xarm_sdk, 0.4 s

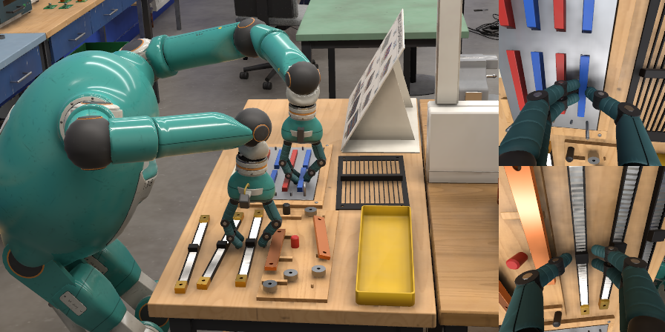R 417 -393 20, -7 1 -100, -100 5 7, 28, tips 0 -24 145, 12 22 147, -12 22 147. L 510 -107 29, -5 7 -100, 100 -7 -5, 6, tips 0 13 144, 12 -10 146, -12 -11 146. Base. Camera 575 -1830 779, -10 92 -39, 100 8 -6
right.set_servo_cartesian([416.8, -393.2, 20.2, 175.8, 0.5, -92.8])
right.set_gripper_position(192)
right.move_thumb(0.0, -23.6, 145.4)
right.move_index(11.5, 22.0, 146.8)
right.move_middle(-11.5, 22.0, 146.8)
left.set_servo_cartesian([509.6, -107.1, 28.8, -176.9, -3.6, 86.0])
left.set_gripper_position(43)
left.move_thumb(0.0, 13.0, 144.5)
left.move_index(11.5, -10.4, 146.2)
left.move_middle(-11.5, -10.6, 146.2)
base.move(0.0, 0.0, 0.0)

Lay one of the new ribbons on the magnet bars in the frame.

right.set_servo_cartesian([416.8, -393.2, 19.3, 175.9, 0.5, -92.8])
right.set_gripper_position(195)
right.move_thumb(0.0, -23.9, 145.4)
right.move_index(11.5, 22.3, 146.9)
right.move_middle(-11.5, 22.3, 146.9)
left.set_servo_cartesian([509.7, -106.0, 25.5, -177.2, -0.3, 86.1])
left.set_gripper_position(0)
left.move_thumb(0.0, -2.8, 136.6)
left.move_index(11.5, 1.8, 140.9)
left.move_middle(-11.5, 2.4, 140.9)
base.move(0.1, 0.0, 0.0)
